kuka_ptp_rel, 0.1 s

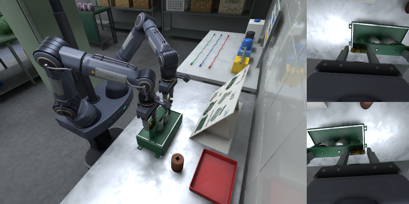R joints -25 31 -8 85 -16 71 24, 490 -114 175, 0 0 -100, -1 -100 0, 56. L joints -7 37 26 82 -34 78 41, 492 69 174, 0 0 -100, -2 -100 0, 56. Torso joints 451. Base. Camera 757 -508 710, -40 64 -66, 87 48 -6

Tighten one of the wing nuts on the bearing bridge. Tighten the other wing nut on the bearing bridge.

R: PTP_REL {A1 0.01, A2 0.07, A3 0.00, A4 -0.02, A5 0.02, A6 0.01, A7 0.00}
R: GRIP(32.9)
L: PTP_REL {A1 0.02, A2 0.01, A3 0.00, A4 -0.03, A5 0.04, A6 0.06, A7 -0.04}
L: GRIP(32.9)
